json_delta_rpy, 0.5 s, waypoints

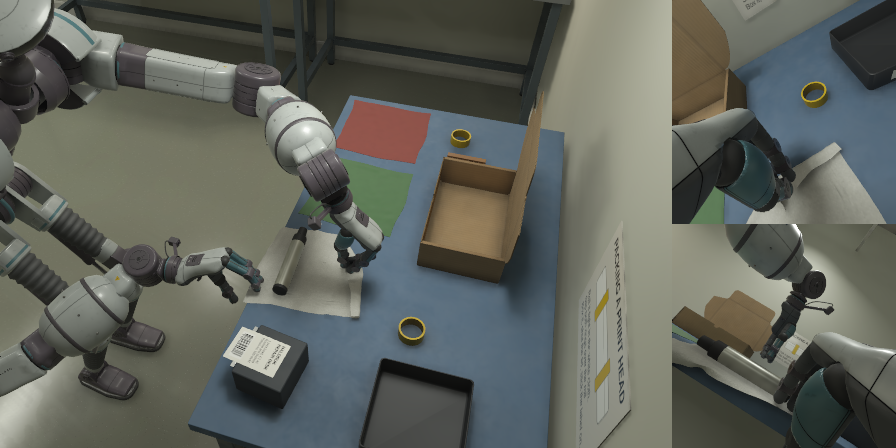R 670 -90 857, 78 11 -61, 61 8 79, 76, tips 13 -27 146, 30 69 155, 5 70 155. L 888 -24 928, -25 -6 -97, -95 -19 25, 0, tips 20 -51 152, 31 -65 155, 6 -63 154. Base. Camera 1096 -807 1939, -20 65 -74, 96 29 0

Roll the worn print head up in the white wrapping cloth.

{"right": {"position": {"x": 0.6, "y": 0.3, "z": 0.1}, "rotation": {"roll": 0.0, "pitch": 0.1, "yaw": -0.1}, "grip": 0.63, "thumb": {"thumb_x": -0.1, "thumb_y": -0.1, "thumb_z": 0.1}, "index": {"index_x": 0.7, "index_y": -1.6, "index_z": -0.7}, "middle": {"middle_x": 0.4, "middle_y": -0.6, "middle_z": -0.2}}, "left": {"position": {"x": -35.8, "y": 28.9, "z": 2.0}, "rotation": {"roll": -0.1, "pitch": 0.1, "yaw": 7.3}, "thumb": {"thumb_x": 0.9, "thumb_y": -1.4, "thumb_z": -0.4}, "index": {"index_x": -0.2, "index_y": 2.1, "index_z": 0.0}, "middle": {"middle_x": 0.0, "middle_y": -0.2, "middle_z": 0.1}}, "base": {"forward": 0.0, "left": 0.1, "turn_left": 0.0}}
